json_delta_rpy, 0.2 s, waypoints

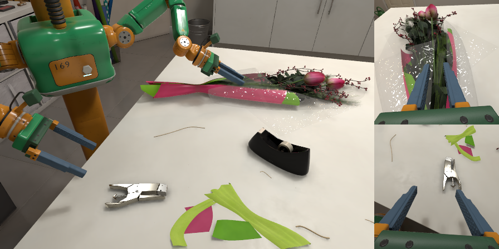R 488 -45 82, 34 68 -65, 90 -42 3, 79. L 343 499 68, 50 71 -49, 82 -57 1, 27. Camera 972 -24 505, -70 35 -62, 46 89 -2

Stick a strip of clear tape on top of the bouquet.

{"left": {"position": {"x": 1.8, "y": 2.9, "z": 8.2}, "rotation": {"roll": 0.1, "pitch": -0.1, "yaw": 0.0}}}
